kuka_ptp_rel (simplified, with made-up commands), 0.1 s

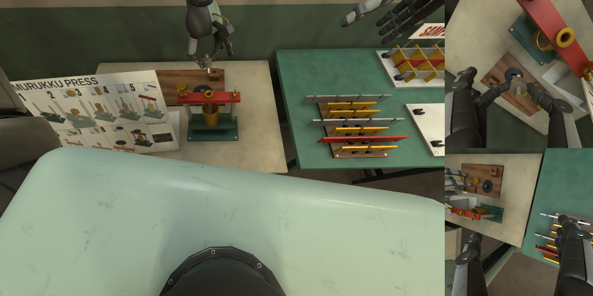R joints 151 53 -126 103 -71 45 -149, 515 -254 1145, 15 38 -91, 42 -86 -29, 126, tips 0 -75 145, 23 74 147, 0 74 147, -23 74 147. L joints 131 23 -119 102 -72 34 125, 520 117 1014, 1 0 -100, -77 64 0, 24, tips 0 21 144, 23 -77 145, 0 -21 146, -23 -77 145. Torso joints 646. Base. Head 9 69. Camera 110 7 1346, 35 5 -93, 15 -99 0

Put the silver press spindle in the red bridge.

R: PTP_REL {A1 0.10, A2 -0.15, A3 0.01, A4 -0.20, A5 -0.12, A6 0.18, A7 -0.08}
L: PTP_REL {A1 2.09, A2 0.29, A3 0.20, A4 2.09, A5 0.44, A6 1.51, A7 5.66}
L: GRIP(9.3)
SET_torso({t1 -1.6})
